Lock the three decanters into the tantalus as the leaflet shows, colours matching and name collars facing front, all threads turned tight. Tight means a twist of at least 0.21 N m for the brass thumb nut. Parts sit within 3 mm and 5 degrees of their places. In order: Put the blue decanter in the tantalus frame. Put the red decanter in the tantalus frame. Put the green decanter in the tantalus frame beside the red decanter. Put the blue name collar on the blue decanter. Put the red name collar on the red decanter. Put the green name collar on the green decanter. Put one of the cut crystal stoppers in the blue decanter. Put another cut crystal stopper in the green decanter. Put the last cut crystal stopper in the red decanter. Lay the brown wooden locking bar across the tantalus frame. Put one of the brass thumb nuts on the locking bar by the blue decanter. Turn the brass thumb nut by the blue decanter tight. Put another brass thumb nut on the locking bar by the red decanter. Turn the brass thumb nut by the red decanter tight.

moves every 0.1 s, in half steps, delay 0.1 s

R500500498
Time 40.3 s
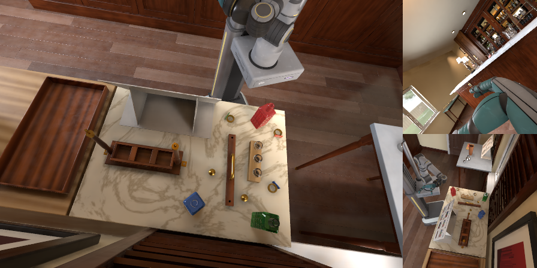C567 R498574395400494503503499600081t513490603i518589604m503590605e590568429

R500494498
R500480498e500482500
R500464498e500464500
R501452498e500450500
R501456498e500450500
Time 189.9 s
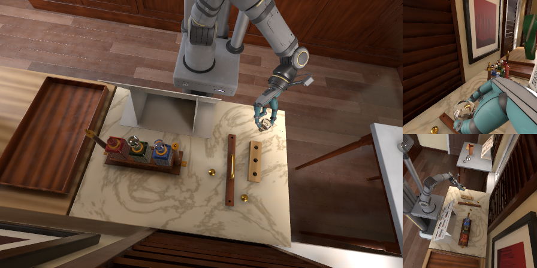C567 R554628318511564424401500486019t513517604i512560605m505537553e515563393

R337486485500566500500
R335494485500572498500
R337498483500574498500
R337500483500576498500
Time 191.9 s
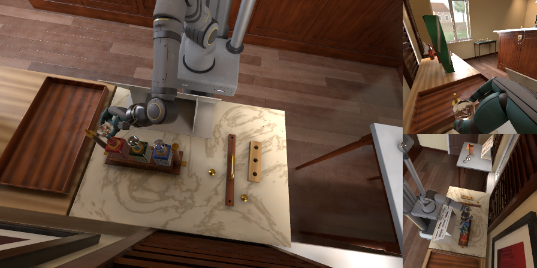C567 R436638308440565453439502579019t513517604i512560605m505537553e488573379

hold
hold
hold
hold
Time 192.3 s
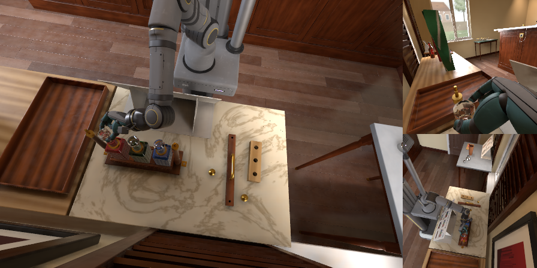C567 R435641308440564452439502579019t513517604i512560605m505537553e487574378

hold
hold
R502500500
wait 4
R500502500
R502506500
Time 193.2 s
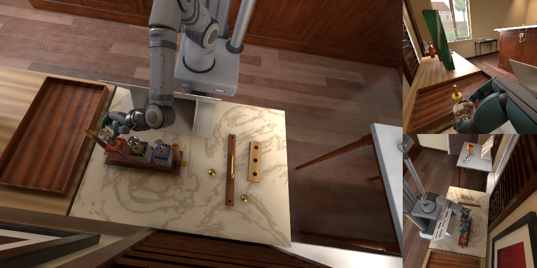C567 R436641308440564452439502579019t513517604i512560605m505537553e487574378

R502510500502500500500
R502512500
R500512500
R500514500
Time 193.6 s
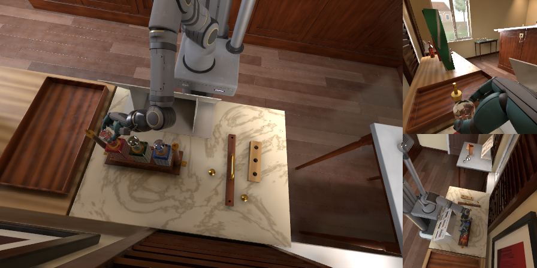C567 R436643308440565453439501579019t513517604i512560605m505537553e487575378

R500514500
R500514500
R500514500
R500514498
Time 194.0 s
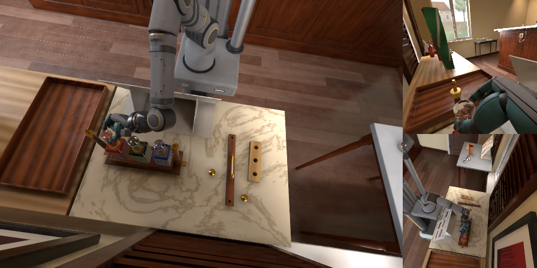C567 R436645308440565453439501579019t513517604i512560605m505537553e486575377

R500514498
R500514500
R500512500
hold
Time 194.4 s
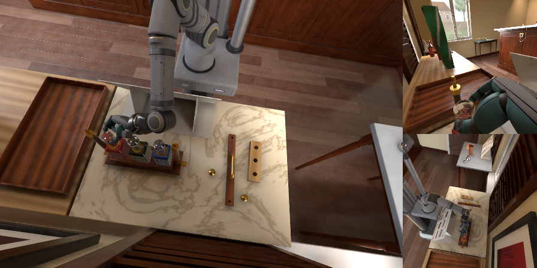C567 R436647308440565453439501579019t513517604i512560605m505537553e486576376

hold
R500500500
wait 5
Rt500516496i502484496
Rt500508499i501492499
Rt500499500i500501500
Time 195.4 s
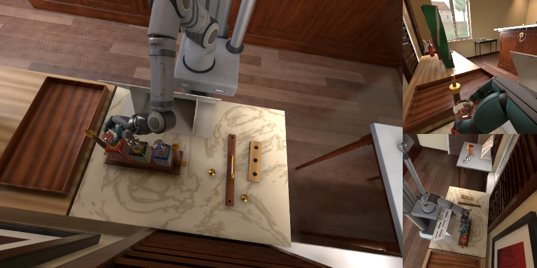C567 R436648308440565453439501579019t513517604i513560605m505537553e486576376

hold
Rt500498500i500501500
Rt500498500i500501500
Rt500497500i500503500
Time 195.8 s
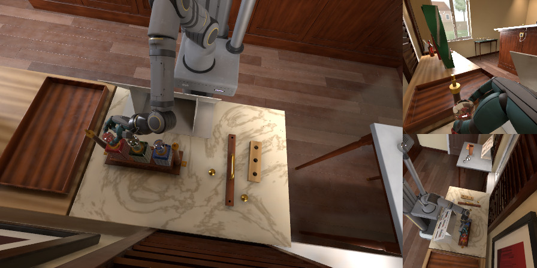C567 R436648308440565453439501579022t513515604i513562606m505537553e486576376

Rt500492500i500510500m500499504
Rt500487500i500514500m500500505
Rt500488500i500513500m500500505
Rm500500505
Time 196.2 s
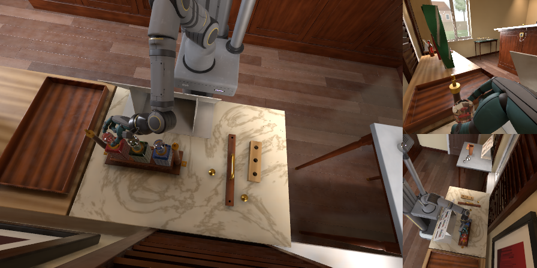C567 R436648308440565453439501579037t513506605i512574606m505537557e486576376

Rm500500504
Rm500500504
Rm500500502
hold
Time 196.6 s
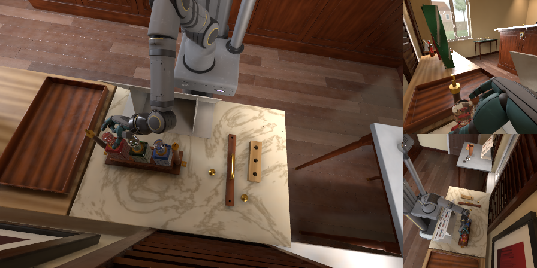C567 R436648308440565453439501579045t513500604i512578606m505537562e486576376

R504490502
R508478508
R515458511496498504500
R517440515492494508500
R519418515483482517500
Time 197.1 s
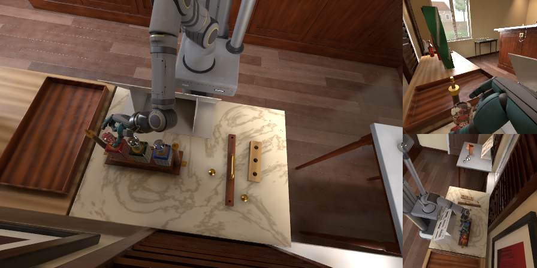C567 R438644309440564452438502579045t513500604i512578606m505537562e488573379

R519396513471470528500
R532388500460456532500
R551394481453444529500
R572418458453434519500
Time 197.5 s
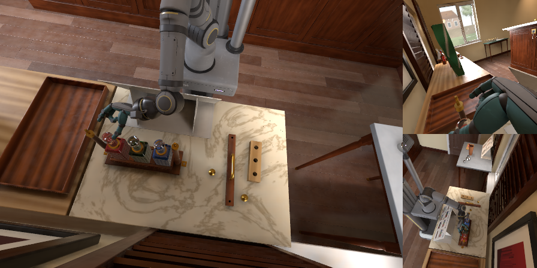C567 R441628310442547433426503567045t513500604i512578606m505537562e497564391

R589442439456428504500
R600466426462424492500
R606482416467422480500
R611492412478422469500
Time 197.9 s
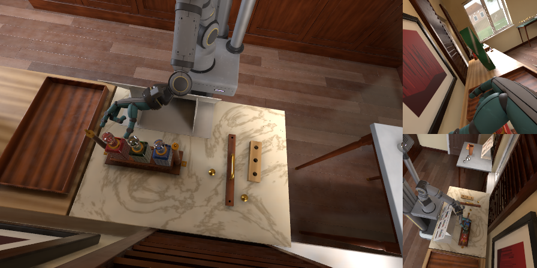C567 R456618300471526408406513533045t513500604i512578606m505537562e504561399

R617498409490424460500
R630498415504424458500
R638498424516426459500
R627498445520436465500
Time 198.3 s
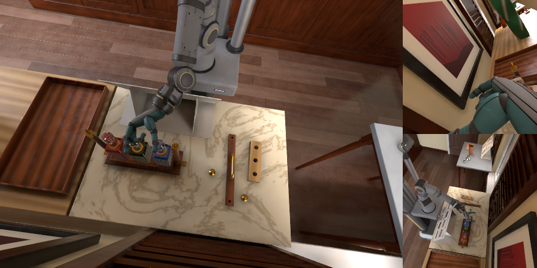C567 R476617286515521403406533493045t513500604i512578606m505537562e505561400

R602498466519450475500
R579496482515464483500
R563494489513470487500e514500497
R556494491513474489500e518500495
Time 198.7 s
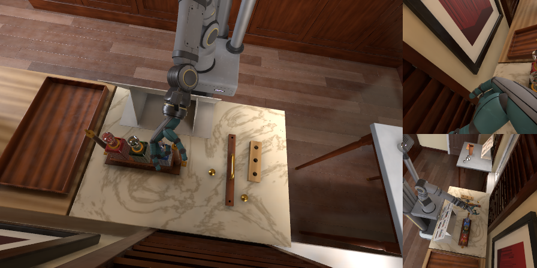C567 R493617281542526413416547473045t513500604i512578606m505537562e505561399

R554496493513474489500e516500493
R568496498517470487500
R597496509527458484500
R627496523539446486500
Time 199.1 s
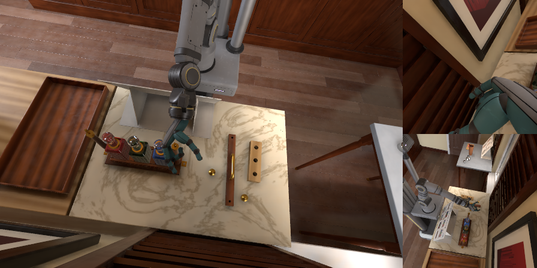C567 R505617280559530425425556464045t513500604i512578606m505537562e507561399

R646500538554442491500
R651510550564448502500
R647524554571456516500
R633546551574468530500
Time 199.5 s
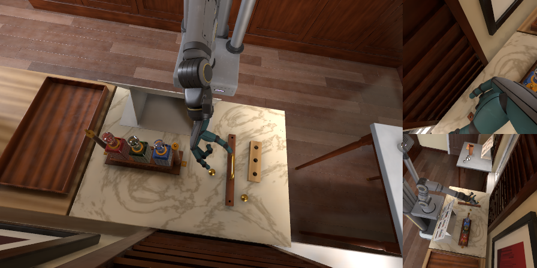C567 R526618287577544453437568461045t513500604i512578606m505537562e509561396

R614572542573480544500
R590596531567494554500
R565614520560504563500
R545626512548512569500
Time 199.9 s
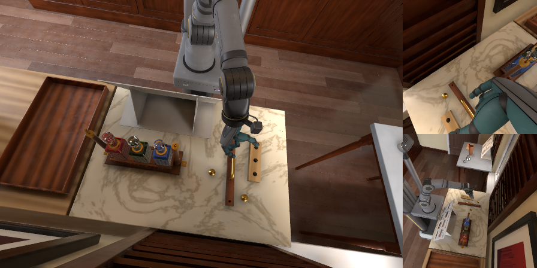C567 R544630294567572483426564480045t513500604i512578606m505537562e515567383

R530634506538518576500
R522640503528520581500
R516648501520524581500
R510646499512522573500
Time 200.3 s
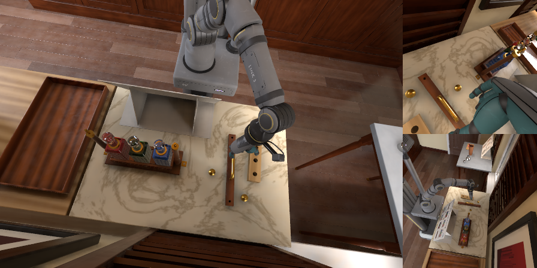C567 R548654296527596498404527501045t513500604i512579606m505537562e529581368

R506634500505518558500
R502610500500510538500
R500584502499506520500
R498558502
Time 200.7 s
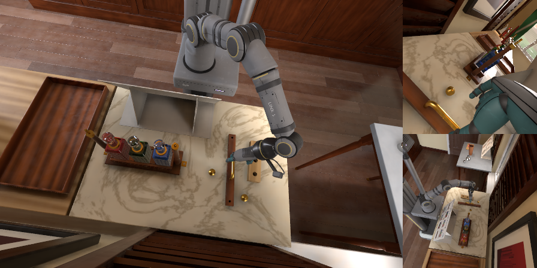C567 R548672295502600500400502509045t513500604i512578606m505537562e540598361

hold
hold
hold
hold
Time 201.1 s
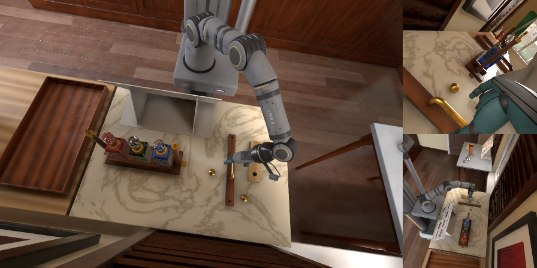C567 R548677296500600500400500510045t513500604i512578606m505537562e541600360

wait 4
R496500500
hold
hold
hold
R498498500
hold
hold
hold
Rt500498500i502503500m500500508
Rt500494500i504507500m499509527
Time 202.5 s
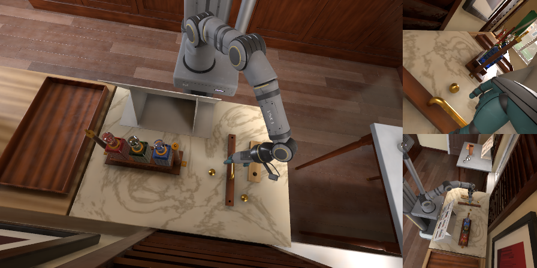C567 R548678296500600500400500510045t513500604i513579606m505537562e541600360

Rt500491499i505509499m499534540
Rt500492499i506507499m500545534
Rt500495499m501542516
Rm501526502
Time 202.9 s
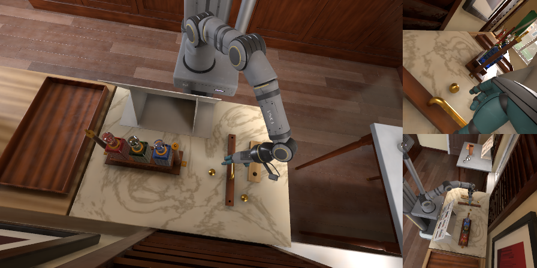C567 R548678296500600500400500510080t513490603i519588605m505577606e541600360

Rm501512499
hold
R498510500t500504501i500495501m500494500
R500532502t500510501i500489500m500488500
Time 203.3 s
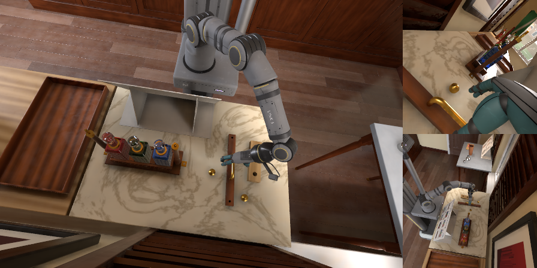C567 R548678296500600500400500510081t513490604i520586605m505588605e541600360

R500558502500498500500t500513501i500489500m500488500
R500578502t500513500m500488500
R498582502t500511500i500493499m500489500
R498572500t500502500i500499500m500498500
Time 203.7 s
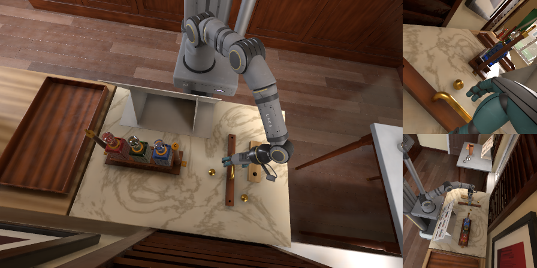C567 R548686296500600500400500509057t513504605i520575605m505574605e542606358

R498554500500500500500t500508500i500494500m500496499
R498532500t500504500i500496500m500497500
Rt500503500i500498500m500498500
Rt500509499i500495500m500494500
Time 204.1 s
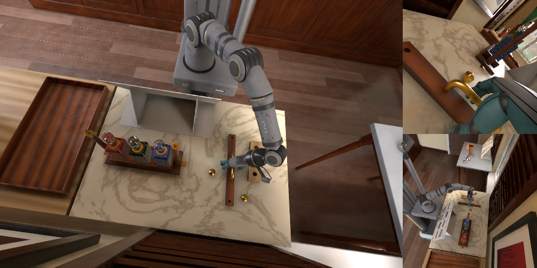C567 R548695296500600500400500509045t513511605i520569605m505568605e543610357

Rt500501500i500499500m500499500
Rt500499500i500499500
Rm500502500
Rt500504500i500495500m500495500
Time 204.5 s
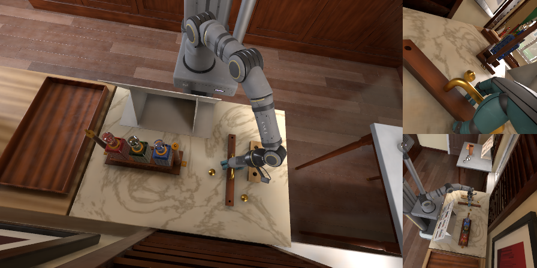C567 R548695296500600500400500509042t513513605i520567605m505567605e543610357

Rt500505500m500495500
Ri500495500m500495500
Rt500504500i500495500m500495500
Rt500504500i500495500m500495500
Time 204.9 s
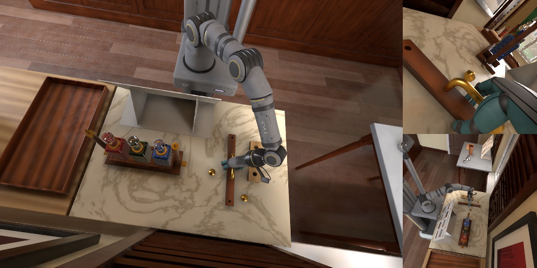C567 R548695296500600500400500509033t513516605i520562605m505562605e543610357

Rt500504500i500497500m500501500
Rm500499500
Rt501512497i499494498m500494498
Rt502520494i499489497m500489496
Rt502524492i499487497m500488496
R498494500
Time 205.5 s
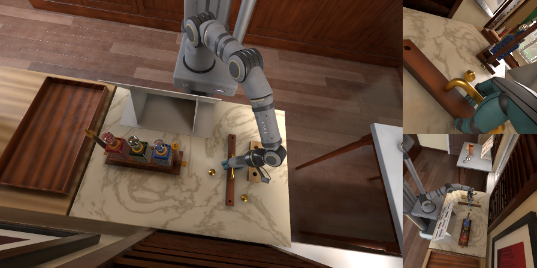C567 R548695296500600500400500509026t513520604i520559605m506559605e543610357

R498486500m499488496
R498476500i498487496
R498466500
R498464500
R498472500
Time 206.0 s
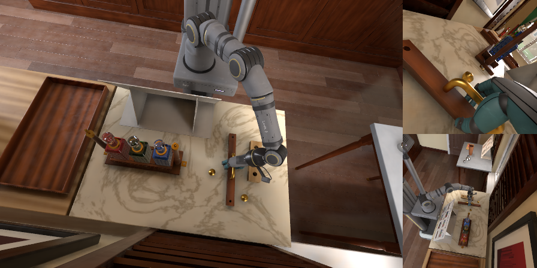C567 R548691296500600500400500509026t513520604i520559605m505559605e542608358

hold
hold
hold
hold
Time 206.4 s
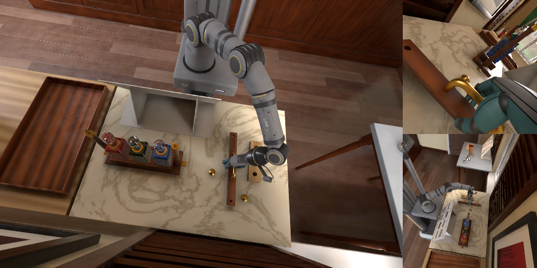C567 R548690296500600500400500509026t513520604i520559605m505559605e542606358

Rt503523492
hold
hold
hold
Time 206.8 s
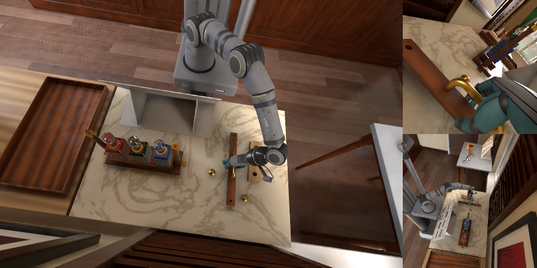C567 R548690296500600500400500509026t514520604i520559605m505559605e542606358

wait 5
R500472500500494500500
R500444500500484500500
R500402500500472500500
R498372502500460500500
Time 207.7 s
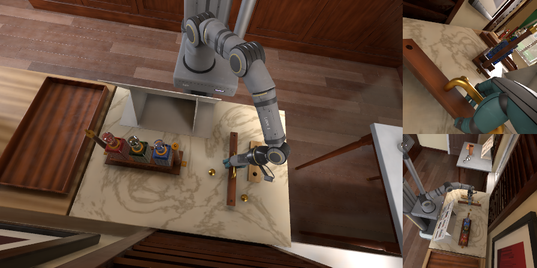C567 R548685296500600500400500505026t514520604i520559605m505559605e542601360

R498350502500450500500
R496338502502440500500
R494332502502434500500
R492330502502428500500
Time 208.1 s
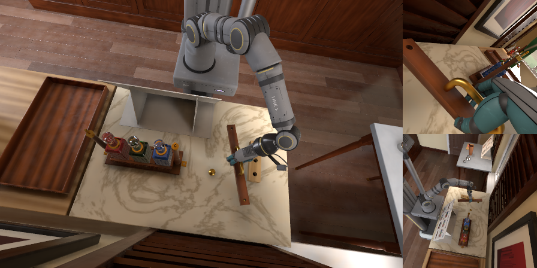C567 R548663296500600500402500478026t514520604i520559605m505559605e537583370

R484330503500426500500
R474332503500424500500
R454338505500422500500
R434350508500420500500
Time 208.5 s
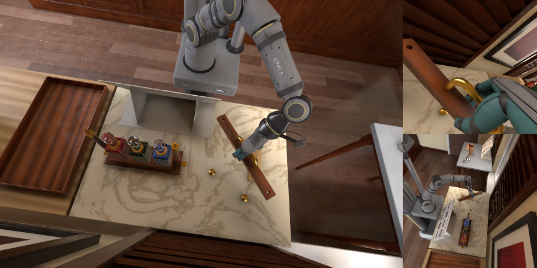C567 R546637296501600500419500442026t514520604i520559605m505559605e527569382

R400376509500422502500
R372406511500424502500
R350440512500428502500
R338468513500432500500
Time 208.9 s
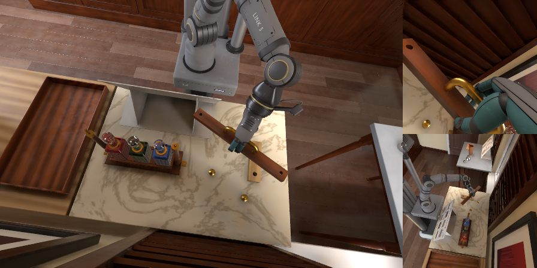C567 R531619298500600501450501414026t514520604i520559605m505559605e515562397

R333486515500438500500
R330494513500444500500
R328494513498458502500
R328496513498472502500
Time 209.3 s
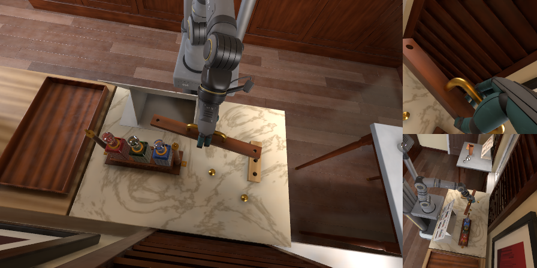C567 R503616300500600501483501401026t514520604i520559605m505559605e509560404

R328496513
R328500513
R330506513
R337516515
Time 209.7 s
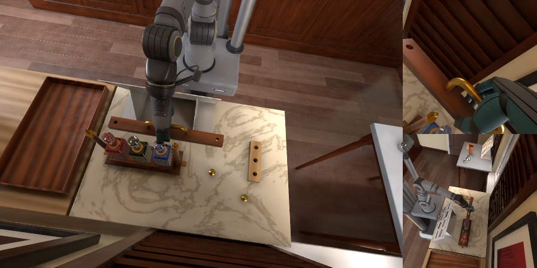C567 R480616302500600501489501401026t514520604i520559605m505559605e506561400

R363540514
R396562510
R438570505
R470564502
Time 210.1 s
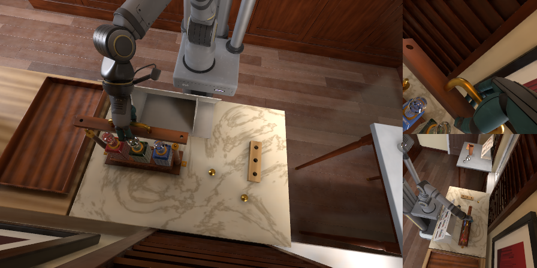C567 R459622304500600501489500401026t514520604i520559605m505559605e502563393

R488542501
R498522500
R500508500
hold
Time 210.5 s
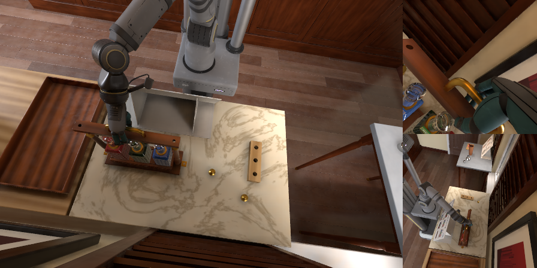C567 R456629304500600500489500401026t514520604i520559605m505559605e501563392

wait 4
R500498500
R502498500
hold
hold
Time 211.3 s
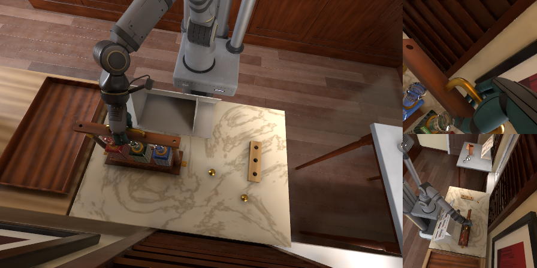C567 R457630304499600500489500401026t514520604i520559605m505559605e501563392

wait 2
R498506500500498500500
R498514502
hold
R498508502500498500500
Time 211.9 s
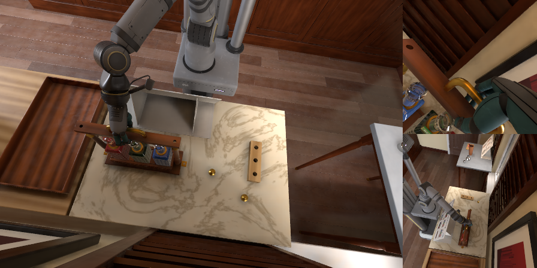C567 R457631304499600500490500400026t514520604i520559605m505559605e501564391

hold
hold
hold
hold
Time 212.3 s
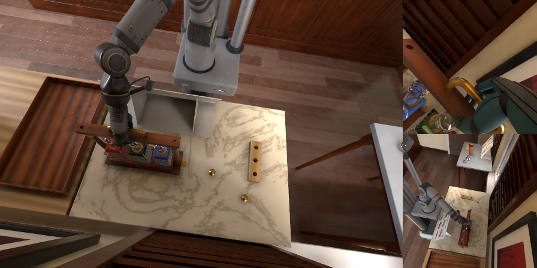C567 R456632304499600500491500400026t514520604i520559605m505559605e501564391

R498500500
R498502500
R498506500502500500500
R498508500
R498512500
R498512500
